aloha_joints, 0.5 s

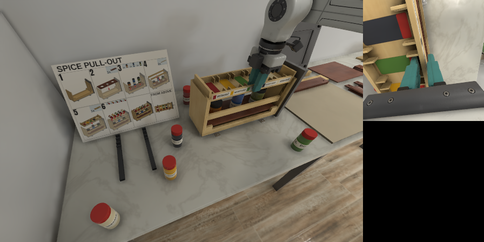R joints 62 99 -95 70 -80 88 97, 861 -236 207, 1 0 -100, -100 -1 -1, 19. Torso joints 380. Base. Head -20 46. Camera 518 167 502, 65 -24 -72, -34 -94 0
[1.080, 1.722, -1.654, 1.220, -1.402, 1.534, 1.693, 0.20, 0.380, 0.000, 0.000, 0.000, -0.349, 0.803]

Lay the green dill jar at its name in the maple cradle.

[1.082, 1.750, -1.634, 1.215, -1.382, 1.560, 1.680, 0.21, 0.380, 0.000, 0.000, 0.000, -0.350, 0.804]
